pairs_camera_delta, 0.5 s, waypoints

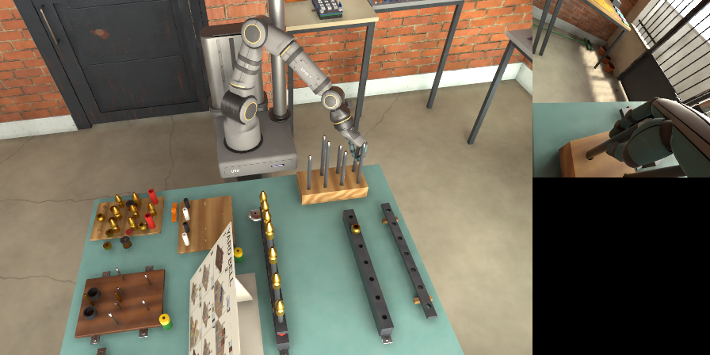R 299 -74 1349, 5 67 74, 67 52 -53, 4, tips 13 33 104, 20 50 105, 5 48 105. Base. Camera 1070, -5 -68 -73

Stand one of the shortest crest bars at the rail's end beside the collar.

position x=-2 y=-31 z=-35 grip=-4 thumb thumb_x=+1 thumb_y=+11 thumb_z=-5 index index_x=-1 index_y=-6 index_z=-2 middle middle_x=+0 middle_y=-4 middle_z=-2 | base forward=+0 left=+0 turn_left=+0.0
